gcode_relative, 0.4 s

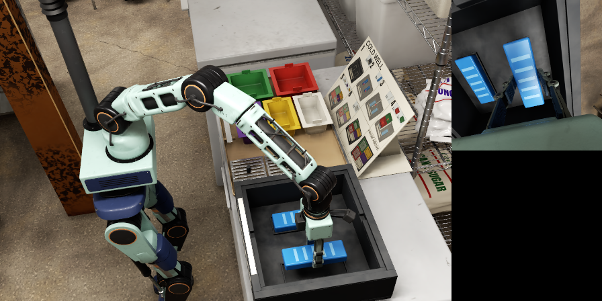R 517 -407 113, 0 -1 -100, 0 -100 1, 55. Base. Camera 289 -1151 1316, 2 70 -72, 99 -12 -9

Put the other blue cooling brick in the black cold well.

G91 G1 X-0.1 Y-0.6 Z-10.4 A0.0 B0.0 C0.0 S45.6
